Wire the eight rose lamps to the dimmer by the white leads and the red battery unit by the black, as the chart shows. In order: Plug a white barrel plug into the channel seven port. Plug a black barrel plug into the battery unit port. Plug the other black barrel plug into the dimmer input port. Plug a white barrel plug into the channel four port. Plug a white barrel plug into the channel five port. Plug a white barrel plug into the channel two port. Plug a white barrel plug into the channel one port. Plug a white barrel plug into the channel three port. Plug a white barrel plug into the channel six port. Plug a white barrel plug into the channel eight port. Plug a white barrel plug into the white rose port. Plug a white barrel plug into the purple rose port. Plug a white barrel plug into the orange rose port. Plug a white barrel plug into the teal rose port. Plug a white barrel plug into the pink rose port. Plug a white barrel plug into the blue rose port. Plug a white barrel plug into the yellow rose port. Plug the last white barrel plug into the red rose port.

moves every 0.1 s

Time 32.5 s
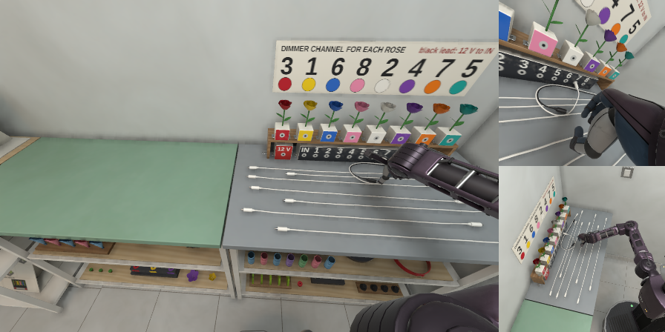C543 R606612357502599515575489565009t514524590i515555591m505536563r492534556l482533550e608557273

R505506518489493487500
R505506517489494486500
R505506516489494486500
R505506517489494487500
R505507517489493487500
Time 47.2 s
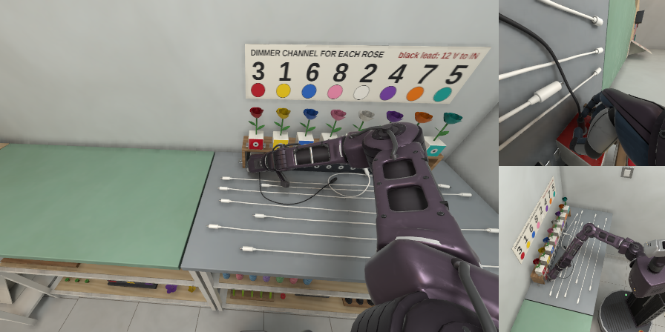C543 R509629388517567572402521504011t514523591i515556592m506537556r492536549l481535545e566556322

Ri500500499m500500505r500498505l501497504
Rt500501499m500500505r500499503l501498504
Ri500499500r500500503
Rm500500503r500500502l500500502
hold
R499495494r500500501
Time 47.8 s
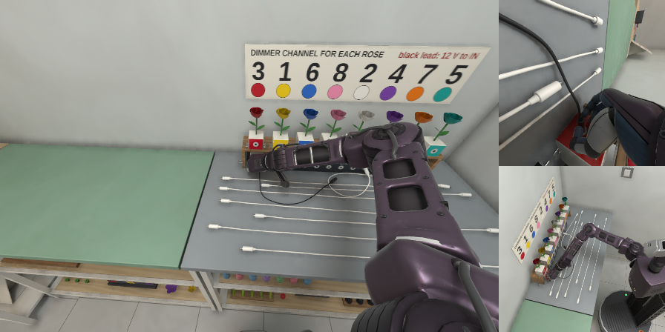C543 R509629388517567572402521504009t514524590i515555592m506537562r492535554l482532549e566556322

R498488484r500500501e510492496
R501482472500504501500e519493490
R508479461501509502500r500499501e530499484
R518480458502513503500e538503478
R529483461502515504500
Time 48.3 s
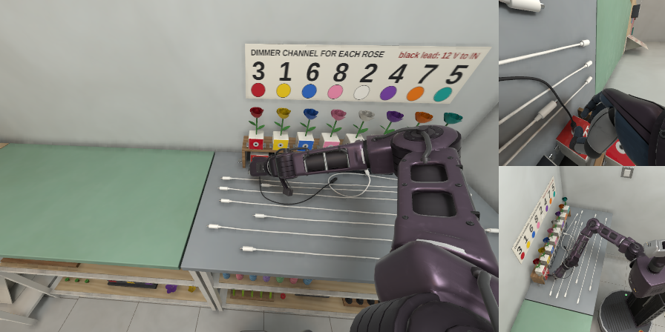C543 R513621375523567571403518514009t514524590i515555592m506537562r492534555l482532550e577554315

R539489467502516504500
R547493475502516504500
R551497483502516504500
R553499489502516504500
R554501494502516504500
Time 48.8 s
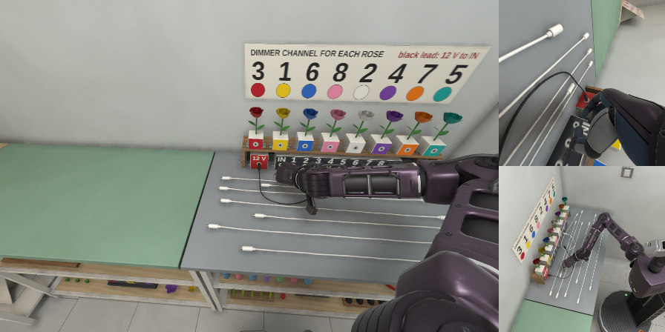C543 R536617363536566565409510541009t514524590i515555592m506537562r492534555l482532550e595557298

R553501499501517504500
R553502504502517504500
R553504509502518504500
R552509514502518504500
R548514519502517504500
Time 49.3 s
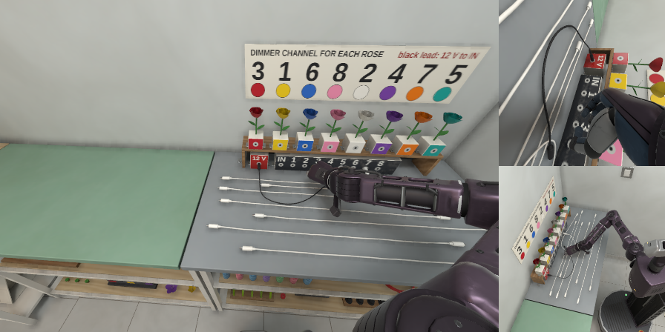C543 R563620366549568554425502566009t514524590i515555592m506537562r492534555l482532550e603558286

R541518521502516504500
R531520521502514503500
R519516516501510502500
R508508508
hold
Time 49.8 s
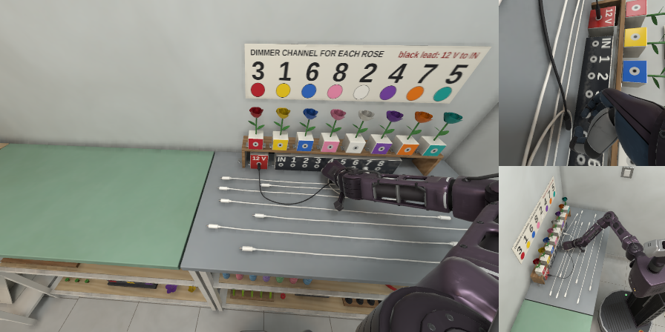C543 R578628373556570545439497580009t514524590i515555592m506537562r492534555l482532550e600559290

hold
hold
hold
hold
R502507505501503500500t500502500i500498499
R505515509501505500500t501505498i501494497m500500498r500500498l501501499
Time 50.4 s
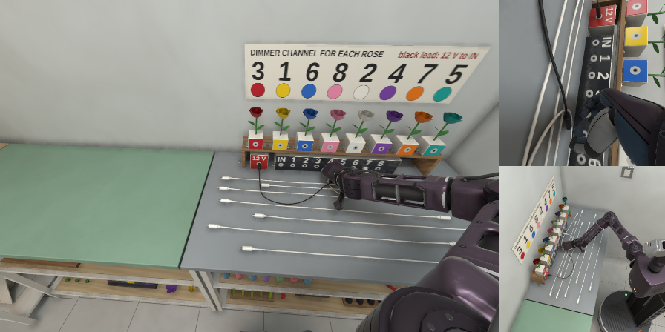C543 R578628374556569545441496580009t514524590i515554592m506537562r492534555l482532550e600559292

R505518509500505500500t500502499i500498499m499500500r500500499l501500500
R502515505t501505498i501495498m500500498r500500498l500501499
R499509500t500498502i500502502m500500501r500500501l500500501
R497504497t500498502
Ri499503502
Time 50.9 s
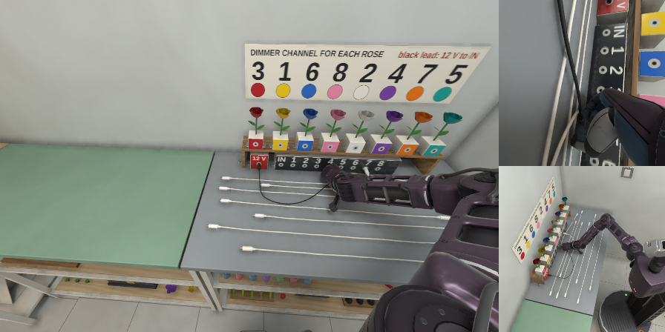C543 R580635376558569543444496583005t515527590i515552591m505537562r492534555l482533550e597561296

R498502499t500498501
hold
hold
Ri500502501
hold
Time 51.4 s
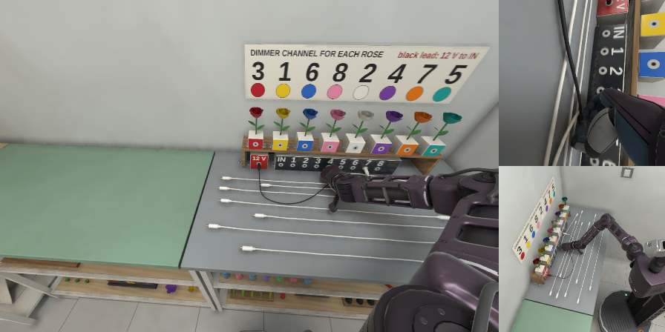C543 R579635376558569543444496583006t514526590i515552591m505537562r492534555l482533550e596561296

R500502500t501498501
R501501501i499503501
R501501502
hold
hold
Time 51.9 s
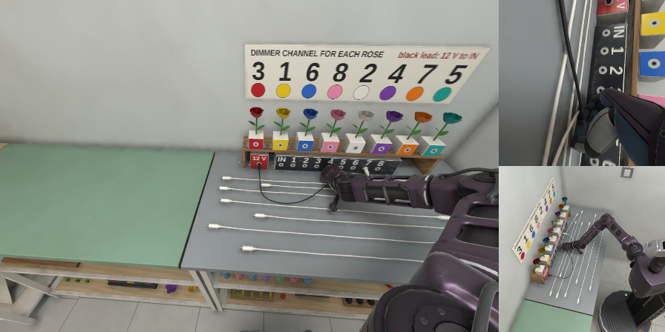C543 R580635377558569543444496583007t514525590i515554592m505537562r492534555l482533550e597561296

hold
hold
Rt500504500i500496500
R500500500t500505500i500495500
hold
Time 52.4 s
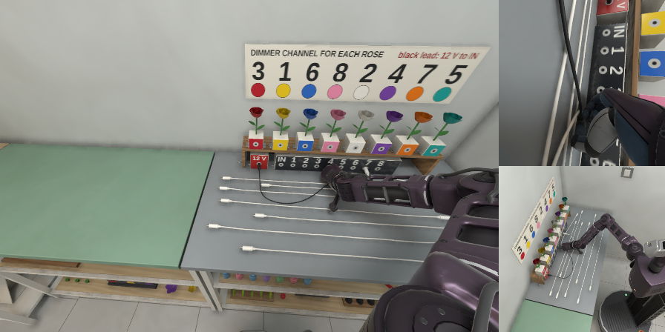C543 R580635377558569542444496583004t514528590i515552592m505537562r492534555l482533550e597561296

Ri501496500
Rt502506496i502491495m500500499r500500499l500500499
R500500500t503515490i504483489m500500497r500500498l500500498
Rt504521485i505478483
R499498499t503520487i505479485m500500497r500500497l501500498
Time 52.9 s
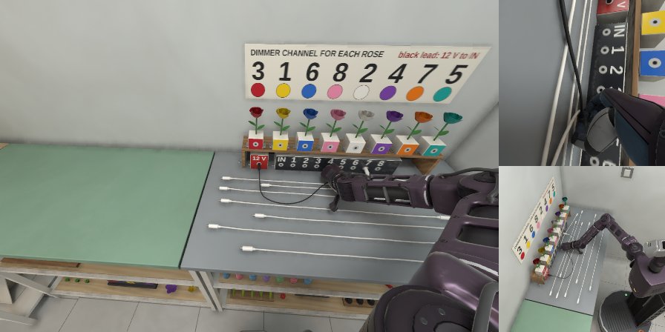C543 R580635377558569542444496583002t515529589i515550592m505537560r492534554l482533549e596561296

R498490497500498500500m500500497l501501498
R497480493501496501500t502518489i504481487r500500498
R493474485501491503500t501514492i504484490m500500497r500500498l500500498
R490473478502485505500t500509495i502489494r500500498l500500498
R486474477502482506500t500508496i502490495m500500498r500500498
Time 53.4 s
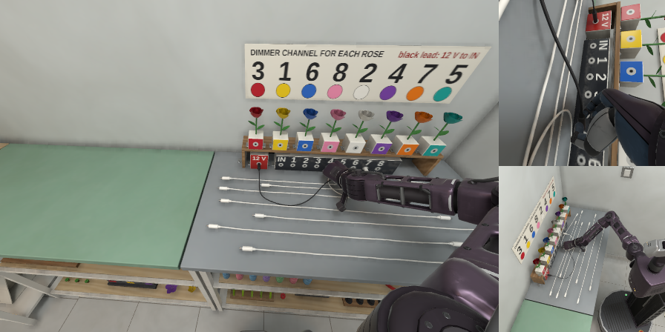C543 R577626372550571550435493576001t516530590i515550592m505537556r492534550l482533545e602558287

R483474479503481507500t500509495i502489494m500500498r500500498l500500498
R479475482502481507500t500510495i502488493m500500498r500501498
R477476485502481507500t501511494l500501499
R475476488502481507500t501512494i503487492m500501499l500501499
R474477490502482507500i503486492m500501499r499501499
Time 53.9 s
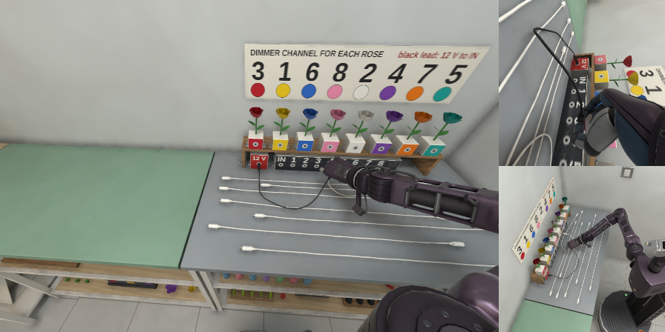C543 R566614364523573565416482551002t516529590i515550592m506537553r492534548l482534543e608555274

R472481492502482507500l500501499
R469486495502482505500
R465495501501484499500
R461504505501488493500t500510495i502489494r500501499
R459516510500490488500t499505498i501494497
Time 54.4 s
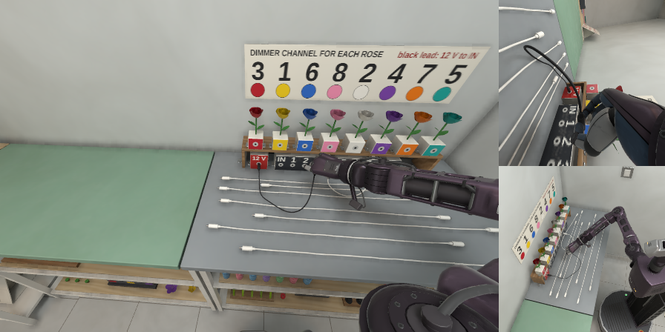C543 R550609363503572570406479526002t516529590i515549593m505538553r491535547l482535543e606552280

R461524514500491485500
R465531518499492483500t500505497i501494496e481537534
R467531521499491482500t501507497i502492496e476537534
R472527527500491482500t501508496i502491495
R477526530500492482500t501510495i502490494
